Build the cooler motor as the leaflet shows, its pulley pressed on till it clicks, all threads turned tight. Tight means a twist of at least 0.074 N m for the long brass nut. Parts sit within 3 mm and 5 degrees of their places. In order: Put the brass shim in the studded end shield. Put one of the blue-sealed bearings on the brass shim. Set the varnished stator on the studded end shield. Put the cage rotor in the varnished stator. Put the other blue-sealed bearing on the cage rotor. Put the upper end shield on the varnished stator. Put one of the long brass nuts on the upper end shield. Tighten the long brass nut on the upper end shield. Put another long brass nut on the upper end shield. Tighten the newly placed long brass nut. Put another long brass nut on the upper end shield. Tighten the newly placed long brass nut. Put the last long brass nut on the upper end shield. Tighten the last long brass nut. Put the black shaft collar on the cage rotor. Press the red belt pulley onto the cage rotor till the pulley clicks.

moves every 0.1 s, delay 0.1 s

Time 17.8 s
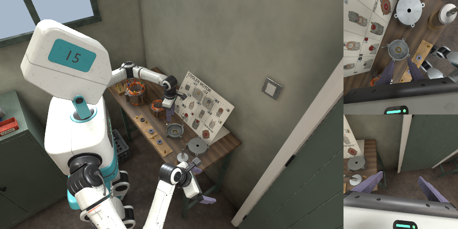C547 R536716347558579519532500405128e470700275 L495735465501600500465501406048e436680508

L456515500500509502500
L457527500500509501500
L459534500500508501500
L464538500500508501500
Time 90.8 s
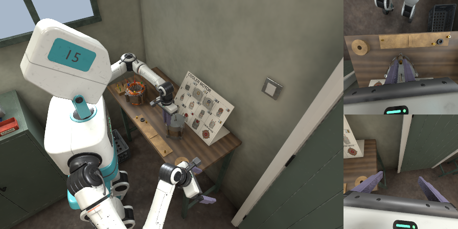C547 R536716347558579519532500405128e470700276 L492739455500600500426500568018e438666508

L500500500500445500500
L500500500500445500500
L500500500500444500500e498499501
L500500500500444500500
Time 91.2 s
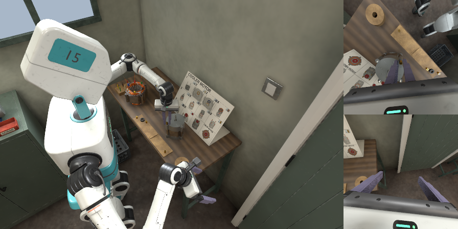C547 R536716347558579519532500405128e470700275 L492739455500600500400500491018e438667508

L500500500500445500500
L500499500500445500500
L500500500500444500500e499499501
L500500500500444500500
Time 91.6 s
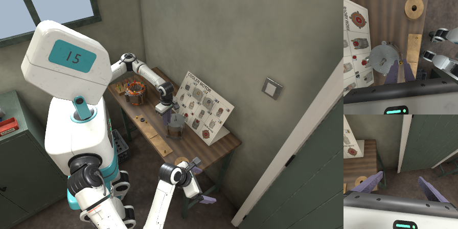C547 R536716347558579519532500405128e470701276 L491739455500600500440500420018e438667508

L500500500500444500500
L500500500500444500500
L500500500500445500500e500498500
L500501500500445500500
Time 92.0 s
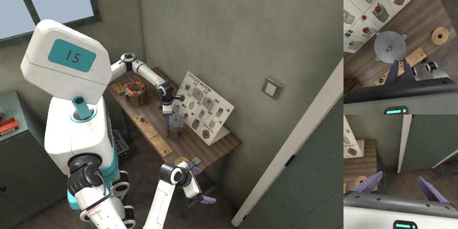C547 R536716347558579519532500405128e470700276 L492739455500600500510500400018e438667508

L500500500500444500500
L500500500500444500500
Re501500500 L500500500500445500500e501498499
L500500500500447501500
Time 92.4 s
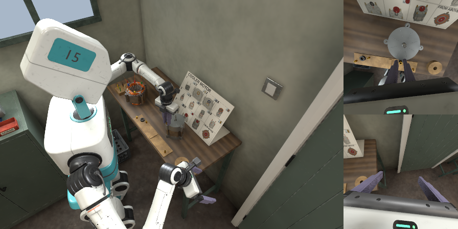C547 R536716347558579519532500405128e469700275 L492739455500600500586499449018e438667508

L500500500500456501500
L500500500500468500500
L500500500500483500500
L500500500500494500500
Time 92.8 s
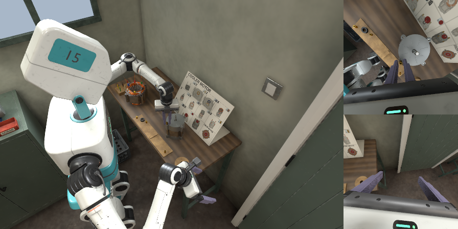C547 R536716347558579519532500405128e470700275 L492739455500600500599500513018e438666508

hold
L500500500500501500482
hold
L500500500500500500500
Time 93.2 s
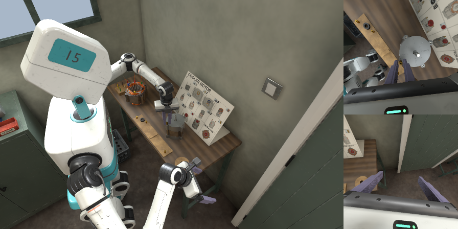C547 R536716347558579519532500405128e470700275 L492739455500600500598500518018e438666508

hold
hold
hold
L500500500500504500500
L500500500500523500500
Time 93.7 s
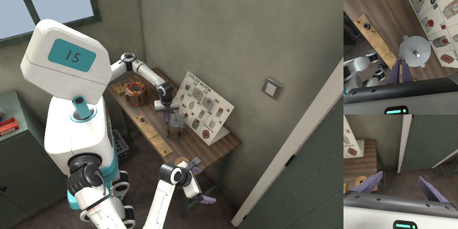C547 R536716347558579519532500405128e470700275 L492739455500600500598500518009e438666508

L500500500500544500500
L500500500500554500500e500499500
Re500503501 L500500500500555500500
L500500500500555500500
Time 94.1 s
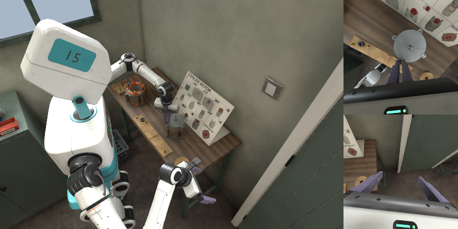C547 R536716347558579519532500405128e470700275 L492739455500600500596500473009e438666508

L500500500500556499500
L500500500500556499500e500498500
L500500500500556500500
L500500500500556500500
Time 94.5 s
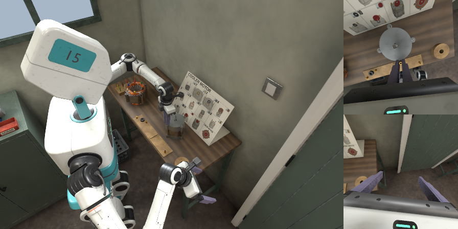C547 R536716347558579519532500405128e470700276 L492739455500600500535500406009e438666508

L500500500500555500500
L500500500500555500500
Re501500500 L500500500500556500500e500497500
L500500500500556500500
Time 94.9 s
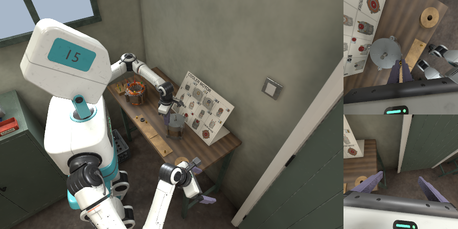C547 R536716347558579519532500405128e469700276 L492739455500600500454500411009e438667508

L500500500500556500500
L500500500500556500500
L500500500500555500500
L500500500500555500500
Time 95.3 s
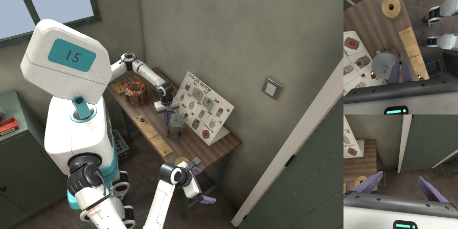C547 R536716347558579519532500405128e470700276 L492739455500600500403500475009e438666508

L500500500500556500500e498499501
L500500500500556500500
L500500500500556500500
L500500500500556500500
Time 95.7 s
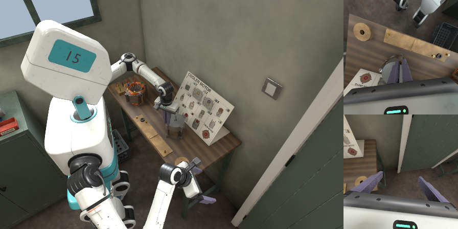C547 R536716347558579519532500405128e470701276 L492739455500600500411500546009e438666508

L500500500500555500500e500498500
L500500500500555500500
L500500500500554500500
L500500500500544500500
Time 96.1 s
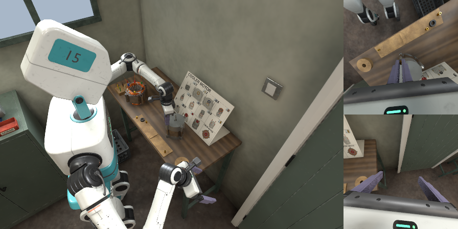C547 R536716347558579519532500405128e470700276 L491739455500600500485500599009e438666508

L500500500500532500510
L500500500500518500509
hold
hold
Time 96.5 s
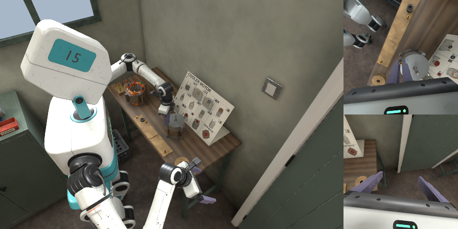C547 R536716347558579519532500405128e470700276 L491739455500600500533500595009e438667508

hold
hold
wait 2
L500500500500477500500e500498500
L500500500500453500500
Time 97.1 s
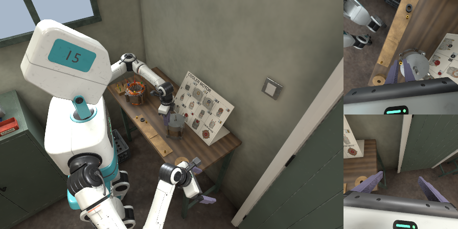C547 R536716347558579519532500405128e470700276 L491739455500600500530500595018e438667508

L500500500500445500500
L500500500500445500500
L500500500500444500500e499498499
L500500500500444500500
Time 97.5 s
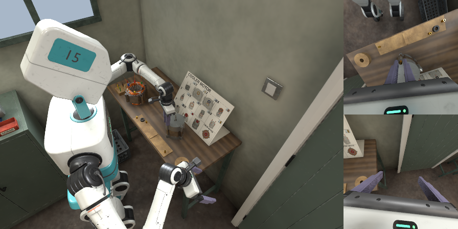C547 R536716347558579519532500405128e470700276 L491739455500600500451500587018e438667508

L500500500500445500500
L500500500499445500500
L500500500500444500500
L500500500500444500500e500498500
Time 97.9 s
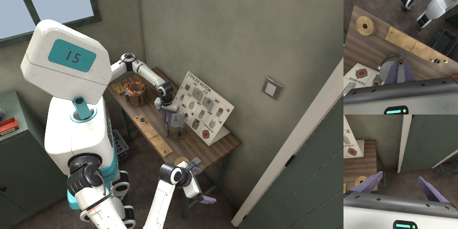C547 R536716347558579519532500405128e470700276 L491739456500600500403500522018e438667508

L500500499500444500500
L500500500500444500500
L500500500500445500500
L500500500500445500500e499497500
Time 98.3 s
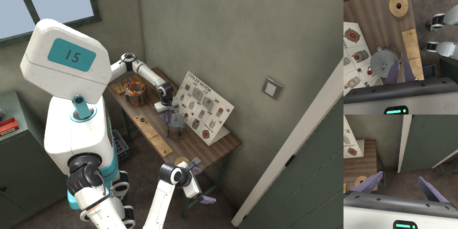C547 R536716347558579519532500405128e470700275 L491739455500600500418500442018e438666508

Re501502501 L500500500500444500500
L500500500500444500500
L500500500500444500500
L500499500500445500500
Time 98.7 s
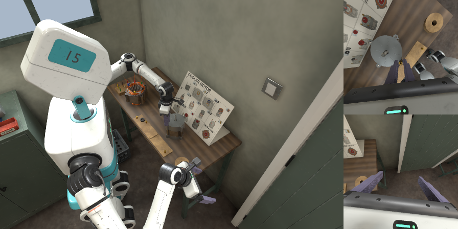C547 R536716347558579519532500405128e470701276 L491739455500600500489500401018e438666508

L500500500500445500500
L500500500500444500500e500498500
L500500500500444500500
L500500500500444500500
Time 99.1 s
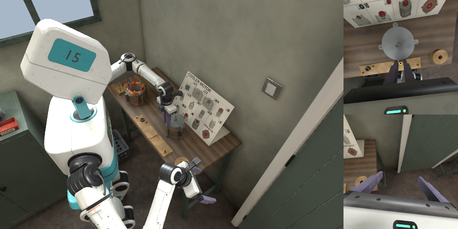C547 R536716347558579519532500405128e470700276 L492739455500600500566500425018e438666508

L500501500500445501500
Re501500500 L500500500500447501500e501498499
L500500500500456500500
L500500500500468500500
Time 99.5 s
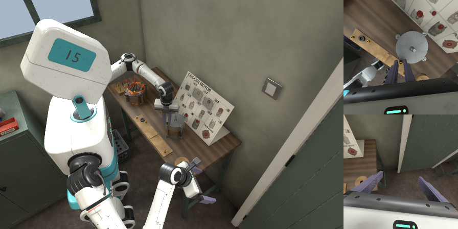C547 R536716347558579519532500405128e470700276 L492739455500600500600500495018e438666508

L500500500500483500500
hold
L500500500500499500500
L500500500500500500482
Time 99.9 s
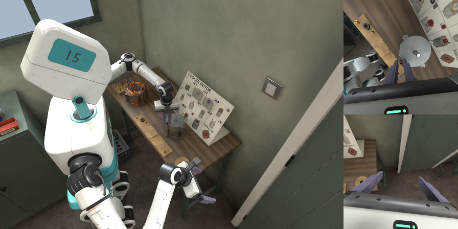C547 R536716347558579519532500405128e470700276 L491739455500600500598500517018e438666508

hold
hold
hold
hold
hold
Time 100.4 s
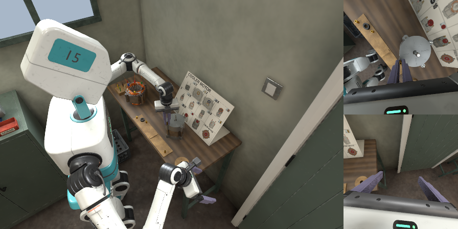C547 R536716347558579519532500405128e470700276 L492739455500600500599500517009e438666508

L500500500500504500500
L500500500500523500500
L500500500500544500500
L500500500500554500500
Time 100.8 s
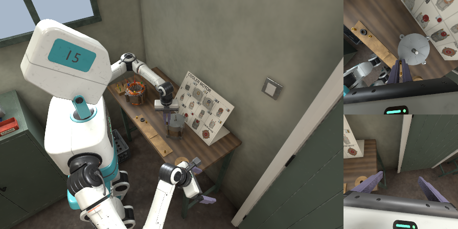C547 R536716347558579519532500405128e470700276 L492739455500600500600500503009e438666508

L500500500500555500500
L500500500500555500500e500497499
L500500500500556500500
L500500500500556500500
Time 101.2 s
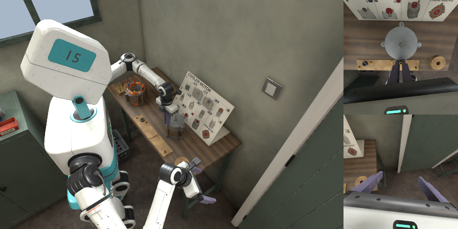C547 R536716347558579519532500405128e470700276 L492739455500600500570500429009e438666508

L500500500500556499500
L500500500500556499500
L500500500500555500500
L500500500500555500500e500498500
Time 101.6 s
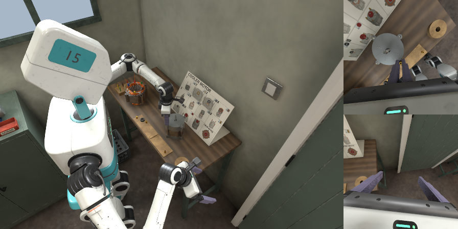C547 R536716347558579519532500405128e470700276 L492739455500600500483500401009e438667508

L500500500500556500500
L500500500500556500500
L500500500500556500500
L500500500500556500500
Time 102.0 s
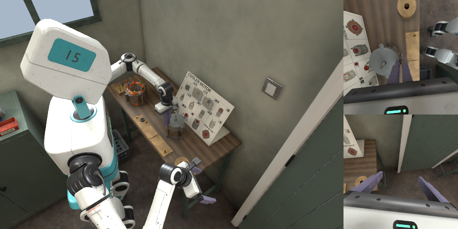C547 R536716347558579519532500405128e470700275 L492739455500600500422500438009e438667508

L500500500500555500500e500496499
L500500500500555500500
L500500500500556500500
L500500500500556499500
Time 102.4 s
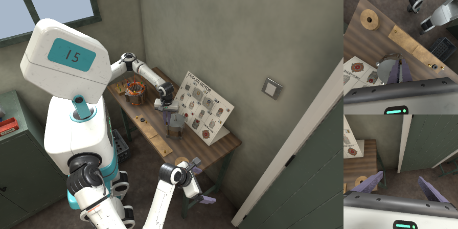C547 R536716347558579519532500405128e469700275 L492739455500600500404500527009e438666508

L500500500500556499500
L500500500500555500500
L500500500500555500500
L500500500500556500500
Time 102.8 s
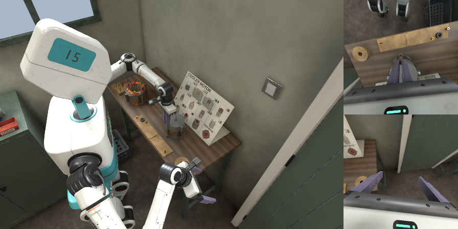C547 R536716347558579519532500405128e469700275 L492739455500600500455500589009e438667508

Re501500500 L500500500500554500500e500497500
L500500500500544500500
L500500500500532500510
L500500500500517500509
